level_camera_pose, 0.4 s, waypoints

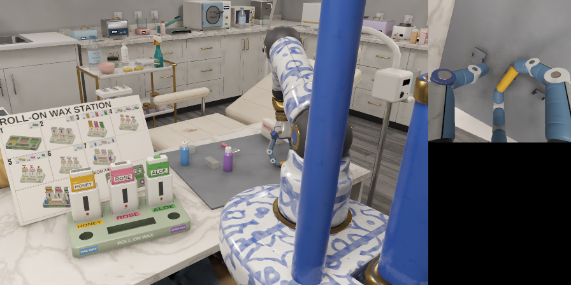R 259 591 1210, 10 97 -20, -46 22 86, 45, tips 0 -27 145, 29 15 146, -29 15 146. Base. Camera 622, 0 39 92, 100 -1 0
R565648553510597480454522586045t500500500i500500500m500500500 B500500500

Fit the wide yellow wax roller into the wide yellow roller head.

R565642553510597480454522586030i493498498m507498498
